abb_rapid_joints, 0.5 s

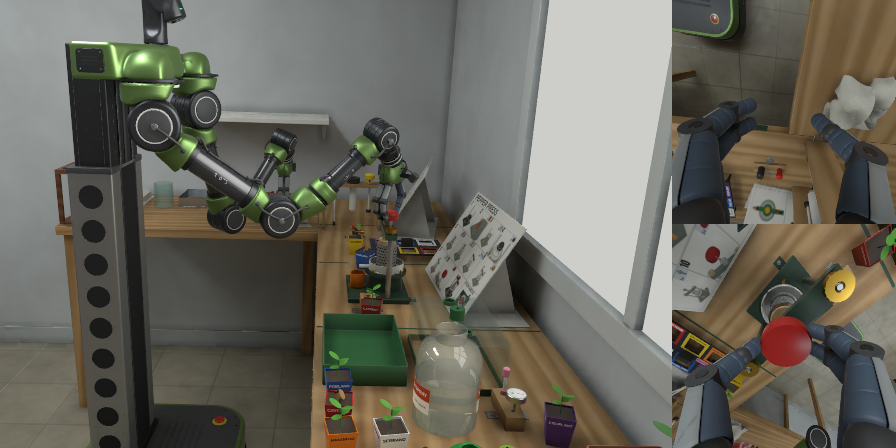R joints -16 46 88 22 -99 156, 671 -7 1038, -2 0 -100, -64 -77 1, 45, tips 0 -31 144, 12 31 146, -12 32 146. L joints 45 11 129 -29 -108 -150, 334 546 943, 0 0 -100, -4 100 0, 60, tips 0 39 145, 12 -38 147, -12 -38 146. Torso joints 549. Base. Camera 490 -1621 1451, 2 96 -27, 100 -1 3
T_ROB_R: MoveAbsJ [-16.2,45.7,87.7,21.6,-99.0,156.2], vmax, fine, tool0;
T_ROB_R: g_MoveTo 45.4;
T_ROB_R: Set_thumb [0.0,-30.5,143.9];
T_ROB_R: Set_index [11.5,31.4,146.3];
T_ROB_R: Set_middle [-11.5,32.4,146.3];
T_ROB_L: MoveAbsJ [45.1,11.0,129.0,-29.5,-107.8,-150.2], vmax, fine, tool0;
T_ROB_L: g_MoveTo 60.1;
T_ROB_L: Set_thumb [0.0,39.4,145.5];
T_ROB_L: Set_index [11.5,-37.5,146.8];
T_ROB_L: Set_middle [-11.5,-38.0,146.3];
Set_torso [548.6];
Set_base [0.0,0.0,0.0];

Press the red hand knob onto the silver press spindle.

T_ROB_R: MoveAbsJ [-16.2,44.4,87.1,21.6,-97.3,155.6], vmax, fine, tool0;
T_ROB_R: g_MoveTo 30.3;
T_ROB_R: Set_thumb [0.0,13.8,121.0];
T_ROB_R: Set_index [11.5,-7.0,130.9];
T_ROB_R: Set_middle [-11.5,-7.2,130.9];
T_ROB_L: MoveAbsJ [44.9,11.2,128.7,-29.6,-107.8,-150.1], vmax, fine, tool0;
T_ROB_L: g_MoveTo 60.5;
T_ROB_L: Set_index [11.5,-37.8,146.4];
T_ROB_L: Set_middle [-11.5,-38.7,146.2];
Set_base [0.0,0.1,0.0];
